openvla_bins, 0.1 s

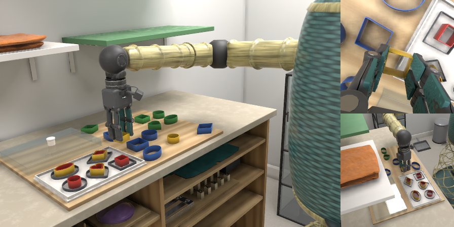R -157 59 1083, 5 95 31, -55 29 -78, 38. Camera 469, -4 -95 -31

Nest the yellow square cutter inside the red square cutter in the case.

130 133 112 129 136 130 78
